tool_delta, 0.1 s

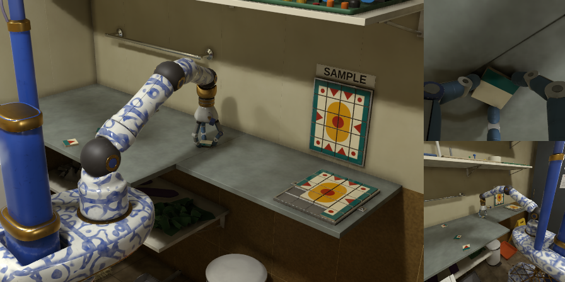R -17 824 1928, -1 100 0, -96 -1 27, 51, tips 0 -30 146, 30 17 146, -31 17 146. Base. Camera 838, 0 39 92, 100 -1 0

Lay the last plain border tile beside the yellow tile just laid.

R501499490500500500485t500504499i490495498m511495497 B500500500
